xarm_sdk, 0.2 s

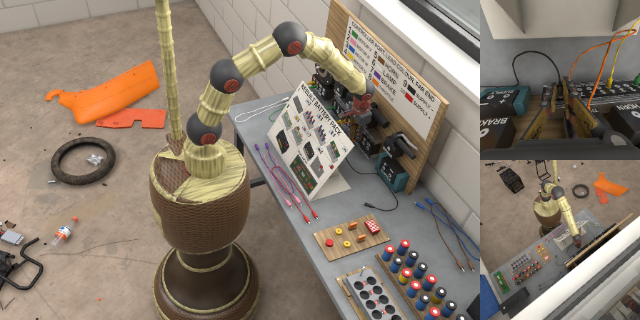R 684 -30 124, 16 10 -98, -1 99 10, 12. Base. Camera -317 -1193 1483, 26 64 -72, 93 -37 1
arm.set_servo_cartesian([683.5, -30.1, 123.6, 174.1, 9.3, 179.7])
arm.set_gripper_position(80)
base.move(0.0, 0.0, 0.0)

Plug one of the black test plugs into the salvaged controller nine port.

arm.set_servo_cartesian([685.3, -27.7, 88.5, 173.8, 9.5, 179.0])
arm.set_gripper_position(42)
